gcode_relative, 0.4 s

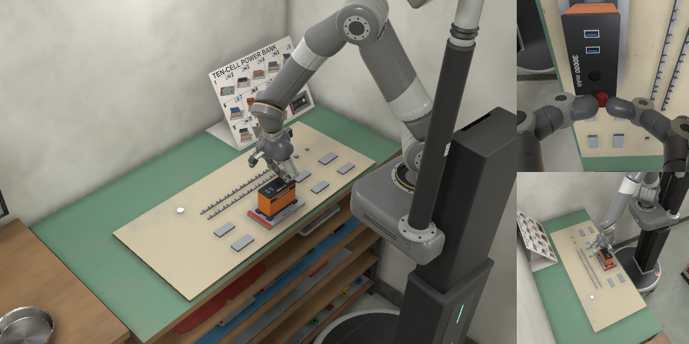R 440 161 143, 3 -20 -98, 100 3 2, 7, tips 0 -17 158, 30 101 173, 0 13 160, -30 101 173. Base. Camera -597 1073 1278, 61 -48 -63, -63 -78 0

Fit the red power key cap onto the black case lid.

G91 G1 X-8.4 Y13.5 Z-6.3 A-0.8 B0.8 C3.5 S0.0
